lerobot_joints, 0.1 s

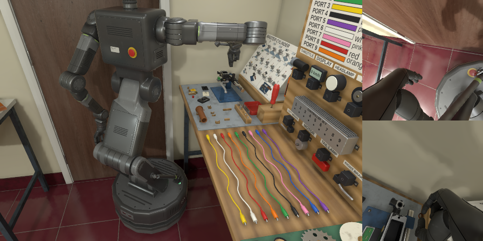R joints 91 69 -108 103 70 -39 18, 489 -338 976, 3 -8 -100, 92 40 0, 2, tips 18 34 106, 19 58 108, 6 44 64, -10 42 57, -22 41 52. L joints -44 6 1 76 3 -39 89, -70 258 531, -11 -55 -83, 5 -84 54, 96, tips 15 12 123, 21 -106 124, 4 -106 125, -13 -107 122, -28 -104 102. Torso joints 384. Base. Camera -916 -742 1484, 74 40 -54, 47 -88 0
{"right_j1.pos": 90.7, "right_j2.pos": 69.2, "right_j3.pos": -107.7, "right_j4.pos": 102.7, "right_j5.pos": 70.1, "right_j6.pos": -38.6, "right_j7.pos": 18.3, "right_grip.pos": 2, "right_thumb_x.pos": 18.0, "right_thumb_y.pos": 33.8, "right_thumb_z.pos": 106.2, "right_index_x.pos": 18.8, "right_index_y.pos": 57.7, "right_index_z.pos": 108.2, "right_middle_x.pos": 6.4, "right_middle_y.pos": 44.3, "right_middle_z.pos": 64.5, "right_ring_x.pos": -9.7, "right_ring_y.pos": 41.8, "right_ring_z.pos": 57.5, "right_little_x.pos": -21.8, "right_little_y.pos": 41.2, "right_little_z.pos": 52.2, "left_j1.pos": -44.1, "left_j2.pos": 6.4, "left_j3.pos": 1.4, "left_j4.pos": 76.2, "left_j5.pos": 3.4, "left_j6.pos": -39.1, "left_j7.pos": 89.2, "left_grip.pos": 100, "left_thumb_x.pos": 15.1, "left_thumb_y.pos": 12.0, "left_thumb_z.pos": 123.1, "left_index_x.pos": 21.1, "left_index_y.pos": -105.7, "left_index_z.pos": 124.2, "left_middle_x.pos": 4.0, "left_middle_y.pos": -106.2, "left_middle_z.pos": 125.3, "left_ring_x.pos": -12.5, "left_ring_y.pos": -106.9, "left_ring_z.pos": 121.6, "left_little_x.pos": -28.1, "left_little_y.pos": -104.4, "left_little_z.pos": 102.2, "t1.pos": 383.9, "forward.pos": 0.0, "left.pos": 0.0, "turn_left.pos": 0.0}

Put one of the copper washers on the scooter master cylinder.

{"right_j1.pos": 84.9, "right_j2.pos": 65.2, "right_j3.pos": -101.1, "right_j4.pos": 109.0, "right_j5.pos": 49.5, "right_j6.pos": -53.6, "right_j7.pos": 52.1, "right_grip.pos": 1, "right_thumb_x.pos": 18.0, "right_thumb_y.pos": 36.8, "right_thumb_z.pos": 105.2, "right_index_x.pos": 18.8, "right_index_y.pos": 52.7, "right_index_z.pos": 105.2, "right_middle_x.pos": 6.4, "right_middle_y.pos": 44.5, "right_middle_z.pos": 65.2, "right_ring_x.pos": -9.8, "right_ring_y.pos": 41.2, "right_ring_z.pos": 57.8, "right_little_x.pos": -21.5, "right_little_y.pos": 41.2, "right_little_z.pos": 52.1, "left_j1.pos": -44.2, "left_j2.pos": 6.4, "left_j3.pos": 1.4, "left_j4.pos": 76.4, "left_j5.pos": 3.4, "left_j6.pos": -39.2, "left_j7.pos": 89.2, "left_grip.pos": 100, "left_thumb_x.pos": 15.1, "left_thumb_y.pos": 12.0, "left_thumb_z.pos": 123.1, "left_index_x.pos": 21.1, "left_index_y.pos": -105.7, "left_index_z.pos": 124.2, "left_middle_x.pos": 4.0, "left_middle_y.pos": -106.2, "left_middle_z.pos": 125.3, "left_ring_x.pos": -12.5, "left_ring_y.pos": -106.9, "left_ring_z.pos": 121.5, "left_little_x.pos": -28.1, "left_little_y.pos": -104.4, "left_little_z.pos": 102.2, "t1.pos": 383.5, "forward.pos": 0.0, "left.pos": 0.0, "turn_left.pos": 0.0}
